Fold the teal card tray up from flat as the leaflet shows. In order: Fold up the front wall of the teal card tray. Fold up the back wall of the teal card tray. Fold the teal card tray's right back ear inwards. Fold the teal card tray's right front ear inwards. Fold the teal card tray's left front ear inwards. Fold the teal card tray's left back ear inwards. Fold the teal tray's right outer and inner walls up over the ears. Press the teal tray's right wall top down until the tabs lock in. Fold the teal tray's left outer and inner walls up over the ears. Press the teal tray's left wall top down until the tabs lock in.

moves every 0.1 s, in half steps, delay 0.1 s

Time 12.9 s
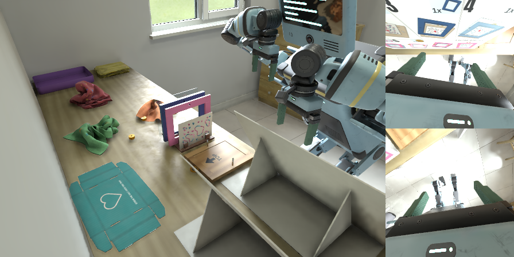C532 R569596500500600499464501593110e547565571 L569604405499600499465500594110e633574368

hold
R500496500e495504496 L500496500
R500488500e486512486 L500486500e489510496
R500476500e480512480 L502476501e482512495
R500466500e483504478 L500468500e484502496
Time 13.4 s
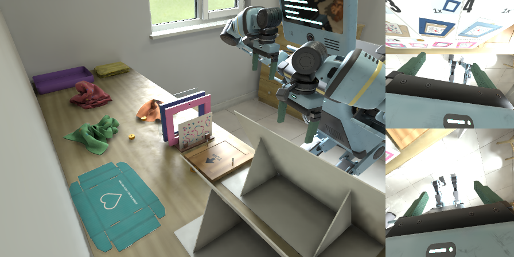C532 R569593500500600499464501593110e544567568 L569601405499600500465500594110e631575367

R502456501499500502500e487494478 L500456500499500502500e487488501
R502448501e490488475 L502446501e485482505
R500450500e495484479 L501448498e487478506
R498464499e498480489 L500462500e492476503
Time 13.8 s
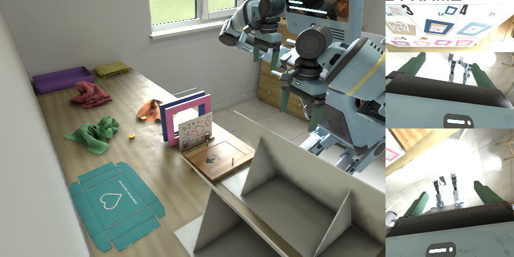C532 R570583500499600499464501593110e542565564 L569590405498600499465500594110e628572368

R500464500e500472496 L500464500e499468504
R500458500e504462500 L500458500e500458504
R502456501e507458503 L500456500e502456505
R500460500e507460505 L500460500e502460505
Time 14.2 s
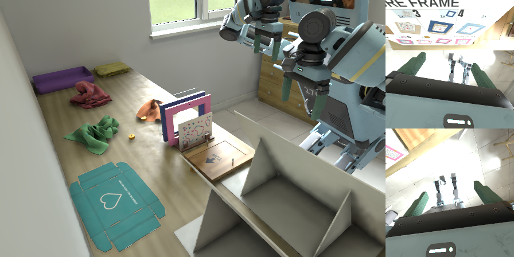C532 R570573500499600499464501593110e543557563 L569580405498600499465500594110e628564369

R500460500e507460505 L500460500e502462505
R500460500e507460505 L500460500e502460505
R499462502e505462504 L500462500e503462503
R500460500e507458505 L500458500e503458503
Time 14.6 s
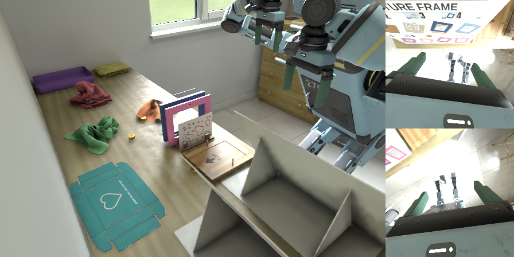C532 R570564501499600499464501593110e545548564 L569572405498600499465500594110e628555370

R500456500e509454504 L500454500e504454506
R500458500e507458503 L502458501e504458506
R500460500e507460503 L500460500e504460506
R500458500e509458504 L500460500e504460506
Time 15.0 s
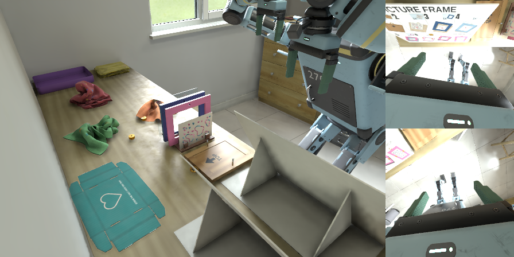C532 R570556501499600499464501593110e547539565 L569563405498600499465500594110e629546371

R500462500e509462504 L500464500e504462506
R500470500e507468503 L500470500e502468505
R498478499e506476502 L498478499e505468504
R496490499501500498500e503486503 L496492499e505478504
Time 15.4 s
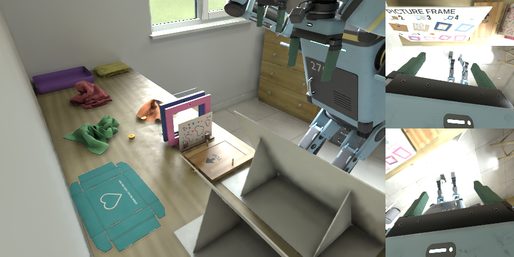C532 R570549500499600499464501593110e548532565 L569556406498600499465500594110e630538373

R496502499e500498500 L496504499501500498500
hold
hold
hold
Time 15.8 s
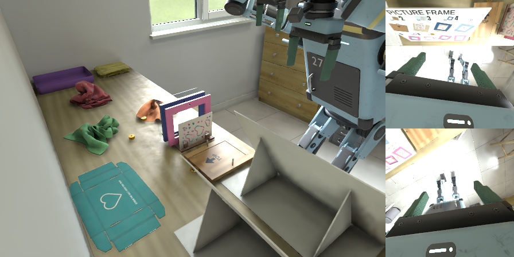C532 R569549500500600499464501593110e548532565 L569557405500600500465500594110e631537373

hold
B502500501
B508500502
B516500505
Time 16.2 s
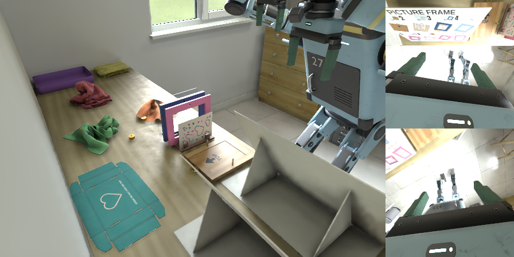C532 R568549499500600499463501593110e547531565 L568557405499600499465500594110e630537372

B526499508
B535499510
B543499512
B550500515
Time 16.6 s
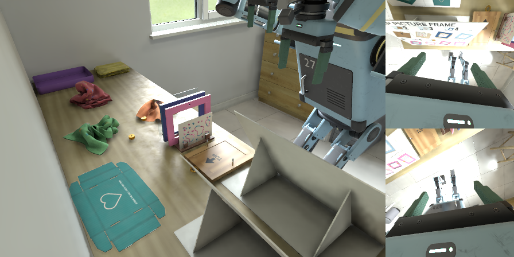C532 R555549492500600499461501592110e532531557 L558557398499600499462500593110e620537367

B556500517
B562500518
B565499519
B568499520
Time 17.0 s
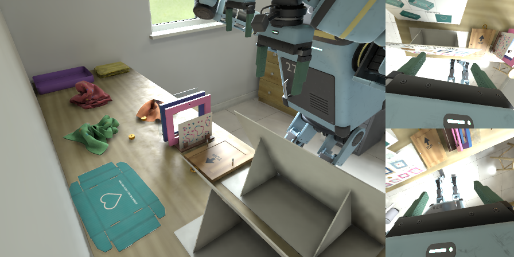C532 R528549475500600499455501589110e505531540 L536557380499600500456500590110e604537355

B569499520
B568500520
B568500520
B566500520
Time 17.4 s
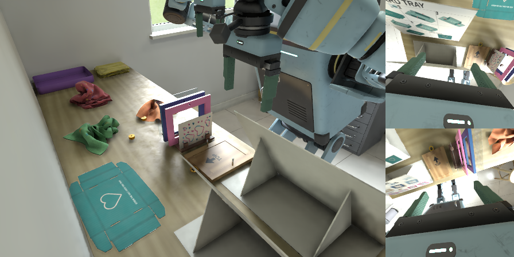C532 R502549456500600499450501587110e475531520 L516557362499600500451500587110e585536341

B562500518
B556499517
B551499515
B544499513
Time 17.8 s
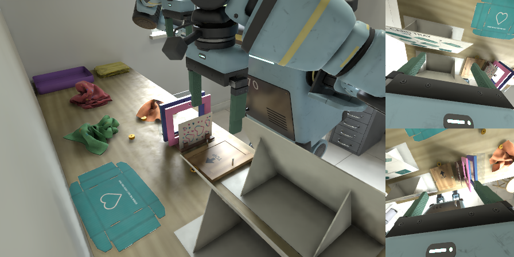C532 R482549440500600499446501584110e451531501 L501557347499600500447500585110e570537329

B536500511
B528500508
R505498503 B519500505
B509500503
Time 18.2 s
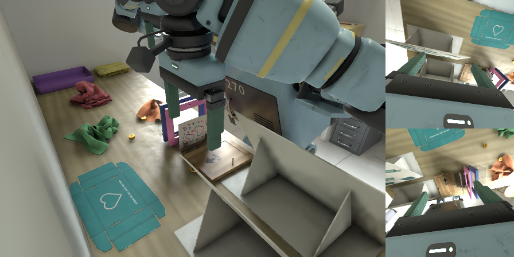C532 R473549432500600499444501583110e439531491 L494557339500600500445500583110e563536322

hold
L505498503
hold
hold
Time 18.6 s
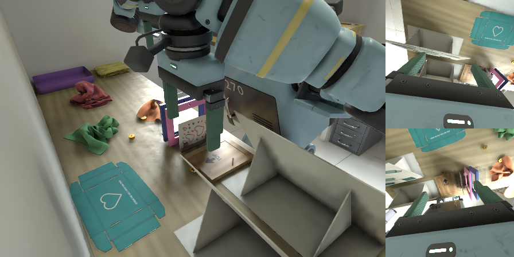C532 R474549432500600499444501583110e439531491 L495557340499600499445500583110e563536322

hold
hold
hold
hold
